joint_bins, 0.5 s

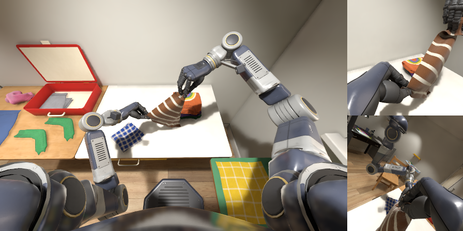R joints 30 79 -65 68 132 -95 -72, 454 -46 1092, -20 37 -91, -43 80 42, 0, tips 12 44 124, 21 46 124, 1 50 127, -12 47 122, -28 49 110. L joints 31 7 -12 115 54 -86 -4, 442 132 951, 4 -66 -75, -96 17 -20, 0, tips 16 -41 125, 22 -50 126, 6 -47 126, -12 -47 122, -27 -49 110. Torso joints 579. Base. Head 0 54. Camera 106 0 1430, 58 0 -81, 0 -100 0

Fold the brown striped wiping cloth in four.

149 116 127 147 117 149 140 0 128 128 128 128 128 128 128 128 128 128 128 128 128 128 128 123 144 123 152 96 125 130 0 128 128 128 128 128 128 128 128 128 128 128 128 128 128 128 128 128 128 128 128 128
